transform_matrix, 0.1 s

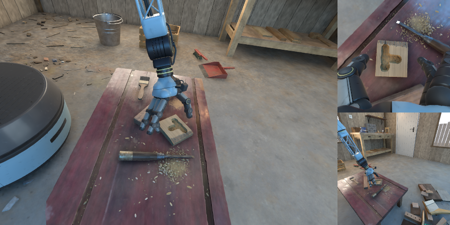R 822 -39 58, 31 -41 -86, -79 -62 1, 132, tips 0 -79 175, 30 125 157, 0 76 178, -30 125 157. Camera 757 -499 533, 6 72 -69, 99 3 13
matrix: 0.534 -0.786 0.312 0.822 -0.669 -0.618 -0.412 -0.039 0.517 0.012 -0.856 0.058; gripper: 0.132; thumb: 0.000 -0.079 0.175; index: 0.030 0.125 0.157; middle: 0.000 0.076 0.178; ring: -0.030 0.125 0.157

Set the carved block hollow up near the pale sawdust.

matrix: 0.534 -0.786 0.312 0.826 -0.669 -0.619 -0.412 -0.037 0.517 0.012 -0.856 0.058; gripper: 0.133; middle: 0.000 0.077 0.178
